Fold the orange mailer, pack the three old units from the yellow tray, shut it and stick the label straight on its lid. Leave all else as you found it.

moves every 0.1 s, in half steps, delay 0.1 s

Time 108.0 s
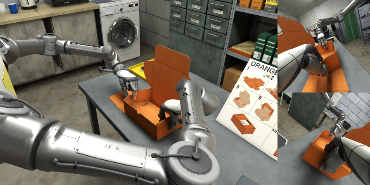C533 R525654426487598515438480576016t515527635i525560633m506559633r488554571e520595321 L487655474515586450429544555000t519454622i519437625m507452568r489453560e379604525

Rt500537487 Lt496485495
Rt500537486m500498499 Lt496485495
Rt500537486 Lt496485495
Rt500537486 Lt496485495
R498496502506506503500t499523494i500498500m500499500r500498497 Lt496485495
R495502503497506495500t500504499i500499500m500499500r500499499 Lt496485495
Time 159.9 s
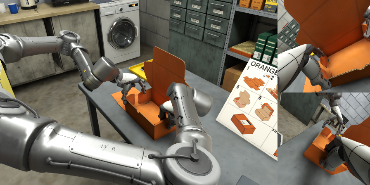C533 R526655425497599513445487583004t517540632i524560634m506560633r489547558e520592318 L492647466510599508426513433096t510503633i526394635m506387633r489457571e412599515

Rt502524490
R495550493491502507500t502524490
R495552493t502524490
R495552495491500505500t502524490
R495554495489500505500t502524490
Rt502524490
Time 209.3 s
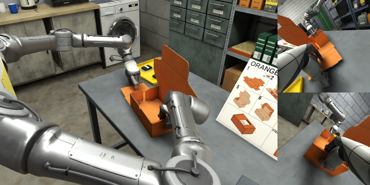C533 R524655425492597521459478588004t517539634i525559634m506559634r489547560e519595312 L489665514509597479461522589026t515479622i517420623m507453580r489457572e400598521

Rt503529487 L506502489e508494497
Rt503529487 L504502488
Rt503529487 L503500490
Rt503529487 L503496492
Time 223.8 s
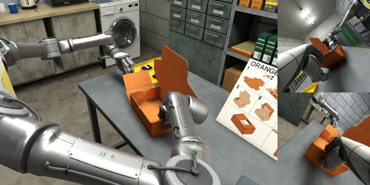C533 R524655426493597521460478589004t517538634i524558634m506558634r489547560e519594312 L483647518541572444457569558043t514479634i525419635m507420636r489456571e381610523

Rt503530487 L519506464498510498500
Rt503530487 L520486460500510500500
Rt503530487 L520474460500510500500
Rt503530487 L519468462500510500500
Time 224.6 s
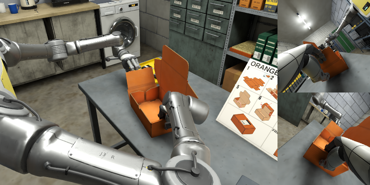C533 R524655426492597521461478589004t517538634i524558634m506558634r489547560e518594312 L492640500532571437468571563043t514479634i525419635m507420635r489456571e392610520

Rt503530487 L522480457500510500500m500499500
Rt503530487 L520486454500508500500
Rt503530487 L521490452500506500500
Rt503530487 L521494450e521502493
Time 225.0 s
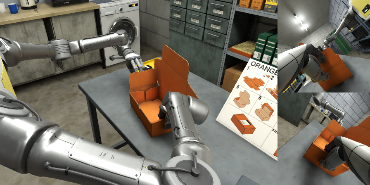C533 R524655426492597521461478589004t517538634i524558634m506558634r489547560e519594312 L497636490528571435472570565043t514479634i525419635m507420635r489456571e397610518

Rt503530487 L521500452500502500500e519500493
Rt503530487 L520506456504500501500
Rt503530487 L518512460512500504500
Rt503530487 L515516466517500506500
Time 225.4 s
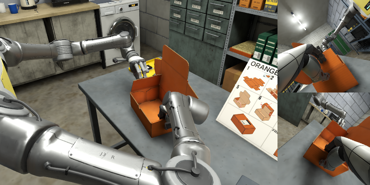C533 R524655426492597521461478589004t517538634i524558634m506558634r489547560e519594312 L501637481527573437472569567043t514479634i525421635m507419635r489456571e399610517

Rt503530487 L509514475525500509500
Rt503530487 L506512483531500512500
Rt503530487 L504512488534498515500i501497501e516448512
Rt503530487 L503516490536498515500
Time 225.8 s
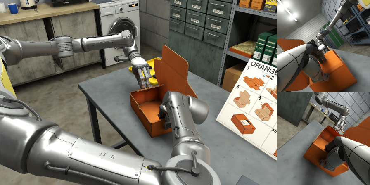C533 R524655426493597521460478589004t517538634i524558634m506558634r489548560e519594312 L503640477519587455466549581043t514479634i525420635m507420635r489456571e401602519

Rt503530487 L501526490534500515500
Rt503530487 L501534490534500515500i500498500
Rt503530487 L499536490534500515500
Rt503530487 L497532490537500513500i500501500m500501500
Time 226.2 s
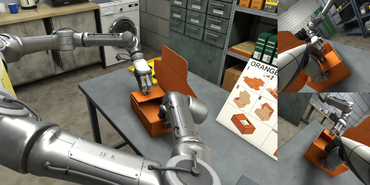C533 R524655426493597521460478589004t517538634i525559634m506558634r489548560e519594312 L503646475510596476463526589045t514479634i526418636m507419635r489456571e404596519

Rt503530487 L497534490536500515500m500501500
Rt503530487 L499534492532500515500
Rt503530487 L501530496527500512500
Rt503530487 L502522498519500507500
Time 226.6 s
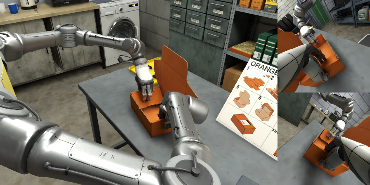C533 R524655426493597521460478589004t517538634i525559634m506558634r489548560e519594312 L502653474500600500461500592044t514479634i526419636m507419635r489456571e410591518

Rt503529487 L500512500
Rt503529487 Li499501499
Rt503530487
Rt503529487
Rt503529487 L500502502t500498500i500499500
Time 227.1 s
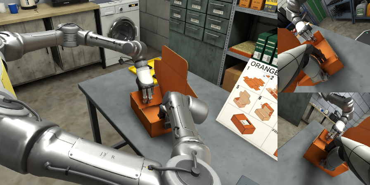C533 R524655426493597521460478589004t517538634i525559634m506558634r489548560e519594312 L502655474498600506461494592044t514479634i525419635m507419635r489456571e413589517

Rt503529487 L502502502502500500500t501495500m500500501
Rt503529487 L503502505
Rt503529487 L501504504t500493499i500503500m500504499r500500499e511492495
Rt503529488 L499504504t500493499i500504500m500506498r500500498e511494495
Rt503529487 L497502506502500502500t500491499i500505500m500507498r500500497
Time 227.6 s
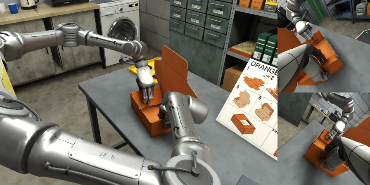C533 R524655426493597521460478589004t517538634i525559634m506558634r489548560e519594312 L503655475498600507461493592041t514476634i525420635m507419636r489456571e413588516

Rt503529487 L497502506t500491498i500505499m500507498r500500497
Rt503529487 L497504504502500500500t500490498i500506499m500507499r500499497
Rt503529487 L497504504t500490498i499506499m499507499
Rt503529487 L497502506t500489498r500499498
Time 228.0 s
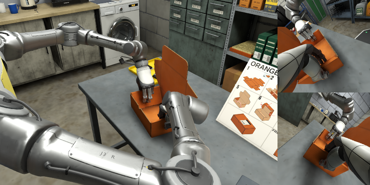C533 R524655426493597521460478589004t517538634i525559634m506558634r489548560e519594312 L502655476497600508461491592032t515472633i526425635m507424634r489456567e413588517

Rt503529488 L497502506502500500500t500487497i499505499m500506498
Rt503529488 L497502506t500487497i500505500m500506499
Rt503529487 L497502504t499487497i500506499m500506499r500500499
Rt503529487 L497502504t499487497i500506499m500506499
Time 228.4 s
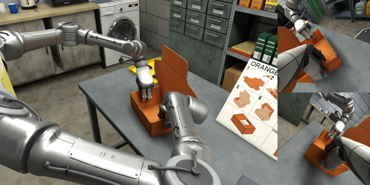C533 R524655426493597521460478589004t517538634i525559634m506558634r489548560e519594312 L502655477497600509461490592023t516467633i525428635m507428634r489455565e413588517

Rt503529487 L497502504502500502500t499485496i499507498m500507498r500500499
Rt503529487 L497502504t499484495i499507498m500507498r500500499
Rt503529488 L497502504500500500500t499484495i499508498m500509497
Rt503529488 Lt499483494i499509498r500499499
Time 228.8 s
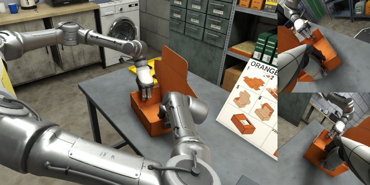C533 R524655426493597521460478589004t517538634i525559634m506558634r489548560e519594312 L502655477496599510462489592019t516465633i525430634m507430634r489455564e413587517

Rt503529488 Lt499482494i499510498m499510497r500499499
Rt503529487 Lt498481493i499510497m499511496r500499499
Rt503529487 Lt499479493i499511497m499512496r500500499
Rt503529487 Lt499478492i499511497r500500499
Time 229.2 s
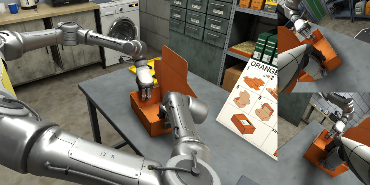C533 R524655426493597521460478589004t517538634i525559634m506558634r489548560e519594312 L502655477497599509462490592018t516465633i525431635m507430634r489454563e413588517

Rt503529488 Lt499476491i499511497m500512496r500500499
Rt503529488 L500502502500500500500t499475490i499512496m499513495r500500499
Rt503529488 L500502502494500497500t499474490i498513496m499514495
Rt503529487 L497500504489500494500t498474490r499499499
Rt503529487 L497498506481500491500t498473489
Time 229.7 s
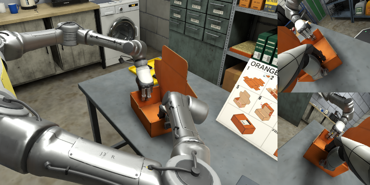C533 R524655426493597521460478589004t517538634i525559634m506558634r489548560e519594312 L502655478498600506462493592016t516464633i525432635m507431635r489454561e411589518

Rt503529487 L499498506473500490500t498474490
Rt503529488 L499498506471500488500t498475490m500513494r500500499
Rt503529488 L497496506473500488500t497475490
Rt503529487 L497496504479500491500t497475490
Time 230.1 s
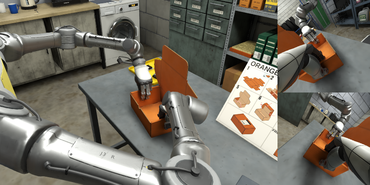C533 R524655426493597521460478589004t517538634i525559634m506558634r489547560e519594312 L502654478506599488462513592014t516463633i525432635m507432635r489453560e406596519

Rt503529487 L499498504485500494500t497476490
Rt503529487 L500500502t496476490
Rt503529488 Lt496477491
Rt503529487 Lt496477491
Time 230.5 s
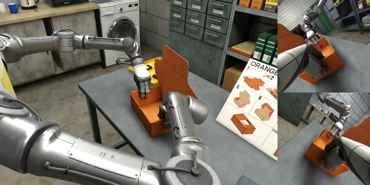C533 R524655426493597521461477589004t517538634i525559634m506558634r489547560e518594312 L502654478509598480462522590014t517462633i525432635m508432635r489453560e405598519

Rt503529487 Lt495477491
Rt503529487 Lt495477491
Rt503529488 Lt495477491
Rt503529488 Lt495477491
Rt503529487 Lt495477491
Rt503529487 Lt494477491
Rt503529487 L500504500t494477491
Rt503529487 L500508500t494477491
Rt503529488 L500510500t494477491
Rt503529488 L500512500498502500500t493477491
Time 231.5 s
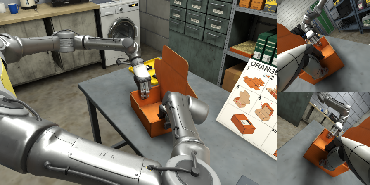C533 R524655426493597521460477589004t517538634i525559634m506558634r489547560e519594312 L502654478509598480463522590014t517462633i525432635m508432635r489453560e405599519

Rt503529487 L500510500t493477491
Rt503529487 L500512500t493477491
Rt503529487 Lt493478491
Rt503529488 Lt492478491
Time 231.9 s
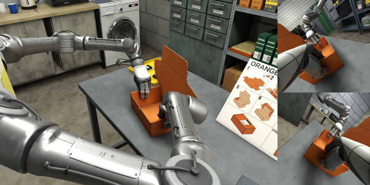C533 R524655426493597521460478589004t517538634i525559634m506558634r489548560e519594312 L502655478509597479463523590014t517463632i525432635m507432635r489453560e405599518

Rt503529488 Lt492478491
Rt503529488 Lt492478491
Rt503529487 Lt492478491
Rt503529487 Lt491478491
Rt503529487 Lt491482494i499509497m499510496
Rt503529488 L500510498t493488496i500506498m499507497
Rt503529488 L500508498t494492498i500504499m499505498
Rt503529488 Lt495494499i500502499m500503498
Rt503529487 Lt496496500i500501500m500502499
Rt503529487 Lt496496499m500501499
Rt503529487 Lt497496499i499500500
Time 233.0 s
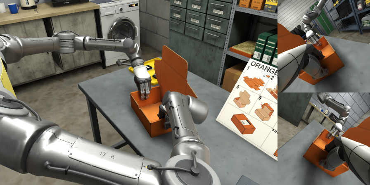C533 R524655426493597521460478589004t517538634i525559634m506558634r489548560e519594312 L502655478509597479463523590017t516465634i526432635m507432634r489453560e405599518

Rt503529488 Lt497497499m499500500r500501501
Rt503529488 Lt497497499r500501502
Rt503529488 Lt497493498i500502500m500502500r500501503
Rt503529487 Lt498483494i500507498m500507497
Rt503529487 L500502500t499473489i499512496m500512495r500500501
Rt503529487 Lt499473489m499512495r500499499
Rt503529488 L498500500t499473489i498512496
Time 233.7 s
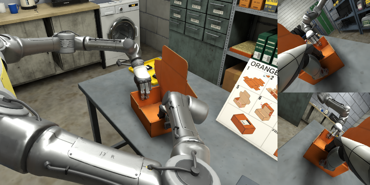C533 R524655426493597521460478589004t517538634i525559634m506558634r489547560e519594312 L502655478509597479463523590015t516464633i526433635m507433634r489454562e405599518

Rt503529488 L498500500t499473489r500499498
Rt503529488 L500498500t499473489
Rt503529487 Lt498473489e508490499
Rt503529487 L500500502t498473489
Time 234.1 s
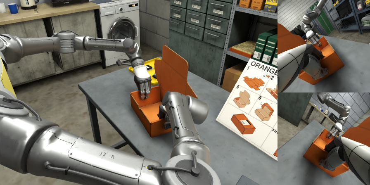C533 R524655426493597521460478589004t517538634i525559634m506558634r489547560e519594312 L502655478509597479463523590015t516464633i525433635m507433634r489453561e405599518

Rt503529487 Lt498473489
Rt503529488 L498500502t498473489
Rt503529488 Lt497474489
Rt503529488 Lt497474489
Rt503529487 L500502500502500500500t496478492i499510497m500510497
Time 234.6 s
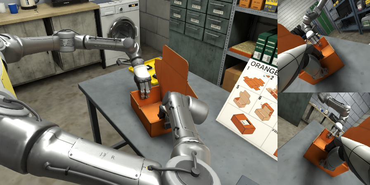C533 R524655426493597521461477589004t517538634i525559634m506558634r489547560e519594312 L502654478509597479463523590015t516464633i525433635m507433634r489453560e405598519

Rt503529487 L500502500508500503500t494485495i499507498m500507498
Rt503529487 L500502498513500506500t494489497i500505499m500504499
Rt503529487 L500504498521498509500t495492498i500503499m500503499
Rt503529488 L501506496529498512500t496493498i500502499m500502499
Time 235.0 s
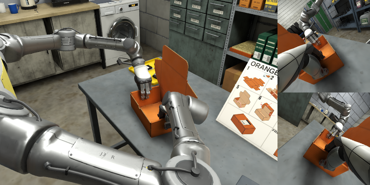C533 R524655426493597521460477589004t517538634i525559634m506558634r489547560e519594312 L502655478506599486463515592016t516465634i526433635m507433635r489453560e407596519

Rt503529488 L501506496533500513500t496494498i500501499m500501499
Rt503529488 L501506496531500512500t497495499i499500500m500501500
Rt503529488 L500506498523500509500t497496498m500501500r500501501
Rt503529487 L500506500515500506500t497496498i500501500r500501502
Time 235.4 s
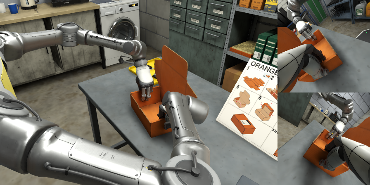C533 R524655426493597521460478589004t517538634i525559634m506558634r489548560e519594312 L502655478497600508462492592018t516466634i526431635m507432634r489453560e412589517

Rt503529487 Lt498496499m500501500
Rt503529488 Lt498496499i500501500r500501502
Rt503529488 Lt498496499
Rt503529488 Lt498497499r501501502
Rt503529487 Lt497493498i500503499m499504499
Rt503529487 Lt498483495i499508498m499508498r500500501
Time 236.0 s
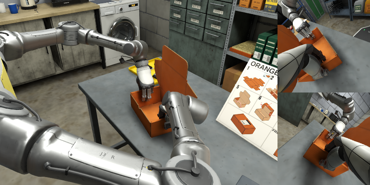C533 R524655426493597521460477589004t517538634i525559634m506558634r489548560e519594312 L502655478496599513462487592019t516466634i526431635m507431635r489455564e414587516

Rt503529488 Lt500473489i498513496m499513495r500499499
Rt503529488 L497504504500500502500t500471488i498514495m499514494r500499498
Rt503529488 L497504506t500472488r500499497
Rt503529487 L495504507t499473489i498513496
Rt503529487 L495502507t499474489m499513495r500499498
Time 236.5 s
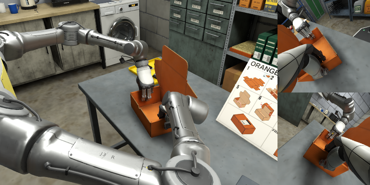C533 R524655426493597521460477589004t517538634i525559634m506558634r489548560e519594312 L502655478495599512462487592015t516463633i526433634m507432634r489454562e414587516

Rt503529488 L497502508t498475490
Rt503529488 L497504508502500500500t498476490
Rt503529488 Lt498476490
Rt503529488 Lt497477490
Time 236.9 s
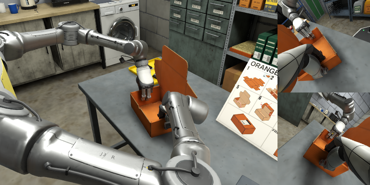C533 R524655426493597521460477589004t517538634i525559634m506558634r489548560e519594312 L502655479495599512463487592012t517461633i526433635m507432634r489453560e414587516

Rt503529488 Lt497477490
Rt503529487 Lt497477490
Rt503529487 Lt496477490
Rt503529488 Lt496477490
Rt503529488 Lt496477490
Rt503529488 L497504508t496477490
Rt503529488 Lt495477490
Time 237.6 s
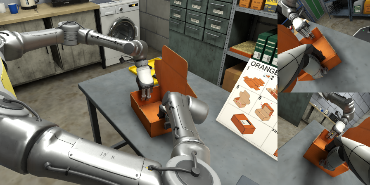C533 R524655426493597521460477589004t517538634i525559634m506558634r489548560e519594312 L502655479495599513463487592012t517461633i526433635m507432634r489453560e414587516

Rt503529487 L495504509t495478490
Rt503529487 L495502509500500500500t495478490i498513495
Rt503529488 L494502511494500497500t494478490
Rt503529488 L496500512487498494500t494479491
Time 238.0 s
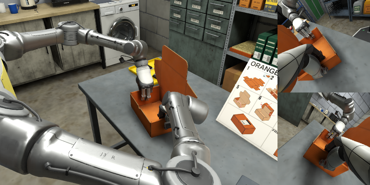C533 R524655426493597521460477589004t517538634i525559634m506558634r489548560e519594312 L501655479496599511463489592010t517459632i525433634m507433634r489453560e413588517

Rt503529488 L496498512479498491500t493480491
Rt503529488 L494496511477500491500t493480492
Rt503529487 L494496511479500491500t493479491i498513496m500513495e487518504
Rt503529487 L497498510485498494500t493479491e492510503
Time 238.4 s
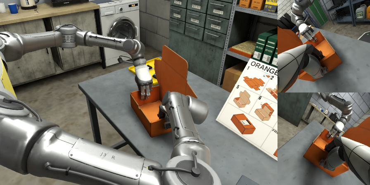C533 R524655426493597521460477589004t517538634i525559634m506558634r489548560e519594312 L501655479502600498463503593009t517459632i525434634m507434634r489452560e409591518

Rt503529488 L497498510490498497500t493478491i498513496
Rt503529488 Lt493477490i498513495
Rt503529488 Lt492477490i498514495
Rt503529488 Lt492477490m499513494
Rt503529488 L497500508t492477490
Rt503529487 Lt492477490
Rt503529487 L497500508496498501500t491477490
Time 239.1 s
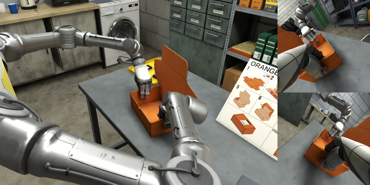C533 R524655426493597521460477589004t517538634i525559634m506558634r489548560e519595312 L501655479504600493463508593009t517460632i526435635m508435635r489452561e408593519

Rt503529488 L497500508492498499500t491477490
Rt503529488 L497498508488498496500t491477490i498513495m498512495
Rt503529488 L497498510484498496500t491476490
Rt503529487 L497496510482498496500t491476489m498512494
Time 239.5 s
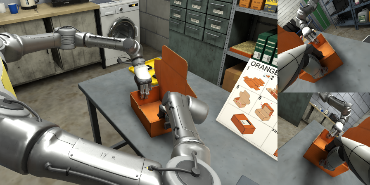C533 R523655426493597521460477589004t517538634i525559634m506558634r489548560e519595312 L501655479505599490463512592009t517460632i526435635m508435635r489452561e407594519

Rt503529487 L497498508484498496500t491476490m499513494
Rt503529488 L497498508488498496500t491475490
Rt503529488 Lt491475490
Rt503529488 Lt491474489
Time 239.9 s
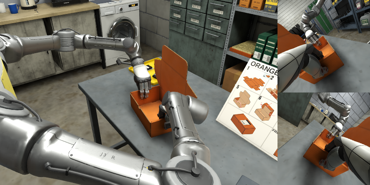C533 R523655426493597521460477589004t517538634i525559634m506558634r489548560e519595312 L501654479509598481464521591009t517460633i526436634m508436635r489452561e405597519

Rt503529488 Lt491474489i498513496
Rt503529487 Lt491474489
Rt503529487 Lt491474489
Rt503529488 Lt491474489i497513495
Rt503529488 Lt491475489
Rt503529488 L497502506t491474489
Rt503529487 L497504506t491475489
Rt503529487 L497508504t491475489
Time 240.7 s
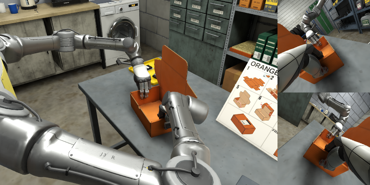C533 R523655426493597521460477589004t517538634i525559634m506558634r489548560e519595312 L501654479509598480464522591008t517460633i526436635m508436635r489452561e405597519

Rt503529488 L497510504t491475489m498513493
Rt503529488 L497512504t491474489
Rt503529488 L497514504t491474489
Rt503529488 Lt491474489m499514493
Rt503529488 Lt491474489
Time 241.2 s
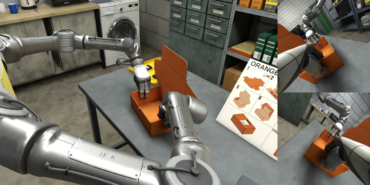C533 R523655426493597521460477589004t517538634i525559634m506558634r489548560e519595312 L502655479510598480464522591008t517460633i526436635m507436635r489452561e405598519

Rt503529487 Lt491474489
Rt503529487 Lt491474489
Rt503529488 Lt491474489m499513494
Rt503529488 Lt491474489
Rt503529488 Lt491474489
Rt503529488 L497512506t491474489
R497524495t503529488 L495510505499500504500t491474489
Rt503529488 L495508507501498504500t491475489
R497524494t503529488 L495506509501498504500t491475489
Rt503529488 Lt491475489
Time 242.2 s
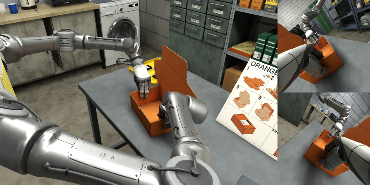C533 R523655426493597521460477589004t517539634i525559634m506559634r489548560e519595312 L501655479509598482464520591008t517460633i526436635m508436635r489452561e405597519

Rt503529487 L494504511500500502500t491475489m498514493
Rt503529487 Lt491475489
Rt503529487 L495504509500498502500t491476490
Rt503528487 Lt491476490
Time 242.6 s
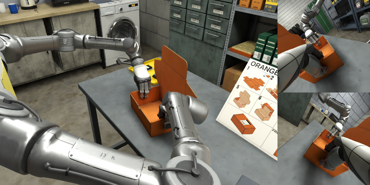C533 R524655426493597521460477589004t517539634i525560635m506559634r489548561e519595312 L501655479508598482464519591008t517459633i526435635m508435636r489452561e405597519

Rt503528487 Lt491476490
Rt503528487 Lt491476489
Rt503528488 Lt491476489
Rt503528488 L495504509500498502500t492480492i498512496m499512494
Rt503528488 L497504508505498505500t493485494i498509497m499510495
Rt503528488 L497502504511500506500t494488496i498507497m499508496
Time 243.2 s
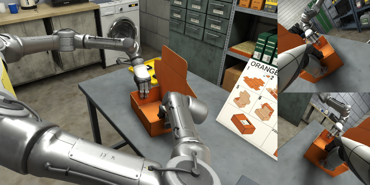C533 R523655426493597522460477589004t517539633i525560635m506559634r489548561e519595312 L501655479507599485463517591009t517459633i527435635m508435636r489453561e406596519

Rt503528488 L500502500519500509500t495491497i498506498m499507497e523468495
Rt503529488 L500502498525498511500t495493498i499506498m499506497
Rt503529488 L501504496528498514500t496494498i499505499
Rt503529487 L500508498529500512500t496494498m499505498
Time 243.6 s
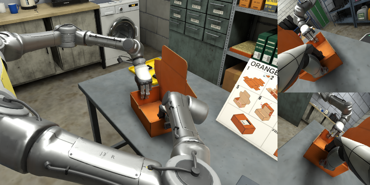C533 R523655426493597521460477589004t517539634i525559635m506559634r489548561e519594312 L501655479500600501462499592010t517461634i526435635m508435635r489453560e410589518

Rt503529487 L500510500523500509500t496494498
Rt503529487 L498508502513500506500t497494498
Rt503529487 L497508504508500503500t497494498i499504499
Rt503529487 Lt497494498m500504499
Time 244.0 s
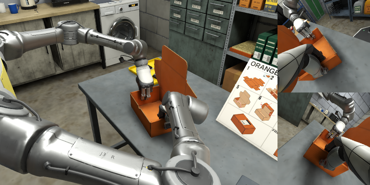C533 R523655426493597521460477589004t517539634i525559635m506559634r489548561e519594312 L502655479496599512463487592011t517462634i526435635m507435634r489453560e413586517

Rt503529487 Lt497494498
Rt503529487 Lt497494498m500503500r500501501
Rt503529487 Lt496490497i499506498m499505499r500501502
Rt503529487 Lt498480493i499510497m499510497
Rt503529487 L497508506t499471488i498515495m499515494
